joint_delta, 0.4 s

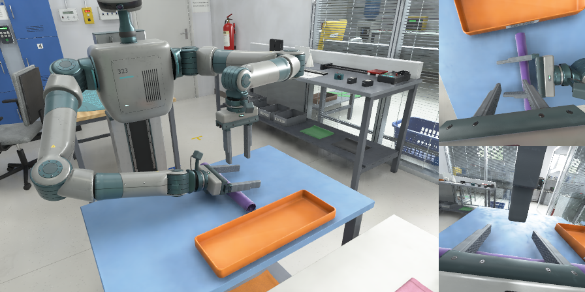R joints 61 19 -90 93 -49 15 -72, 542 216 25, -1 97 -23, 100 1 0, 115. L joints 90 41 -87 115 -89 92 -106, 541 186 108, 0 0 -100, 1 -100 0, 60. Torso joints 640. Base. Camera 1284 -268 562, -80 42 -43, 48 88 -5

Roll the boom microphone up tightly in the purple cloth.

R522486483503498479521500 L500500500501501500500500 B500500500
